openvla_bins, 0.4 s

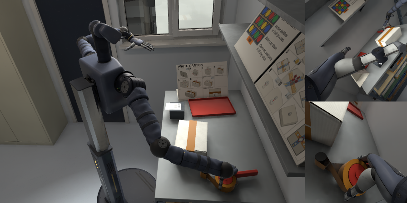R 385 414 1197, 8 82 57, 54 -51 67, 96, tips 16 -18 121, 21 107 124, 4 101 126, -12 112 118, -28 99 105. L -82 -358 1696, 32 84 43, -82 2 57, 96, tips 123 -4 33, 27 -144 97, 4 -154 102, -17 -144 98, -39 -123 85. Base. Camera 1095, -8 -82 -57

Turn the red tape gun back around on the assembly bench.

130 124 125 127 128 128 245 128 128 128 128 128 128 128 128 128 128 128 128 128 128 128 128 128 128 128 128 128 255 128 128 128 128 128 128 128 128 128 128 128 128 128 128 128 128 128 128
